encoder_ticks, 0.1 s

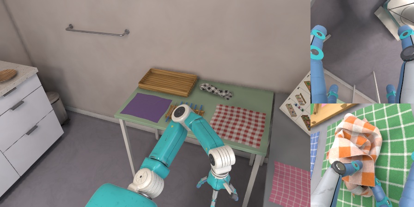R joints 82 38 -76 89 48 -44 -131, 629 -25 48, 63 43 -65, -53 -37 -76, 8, tips 0 -9 123, 96 0 108, 0 13 123, -96 0 108. L joints 117 102 -83 128 -58 99 -39, 311 356 228, 0 0 -100, 0 -100 0, 126, tips 0 73 123, 73 0 123, 0 -73 123, -73 0 123. Torso joints 327. Base. Camera 366 -174 1095, -37 69 -62, 91 41 -9
2977,2479,1183,3056,2599,1544,562,8,0,-9,123,96,0,108,0,13,123,-96,0,108,3382,3212,1100,3503,1390,3169,1606,126,0,73,123,73,0,123,0,-73,123,-73,0,123,327,0,0,2048

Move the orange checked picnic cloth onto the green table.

2977,2479,1183,3056,2599,1544,562,0,0,-4,123,97,0,109,0,8,123,-97,0,109,3382,3212,1100,3503,1390,3169,1606,126,0,73,123,73,0,123,0,-73,123,-73,0,123,327,0,0,2048
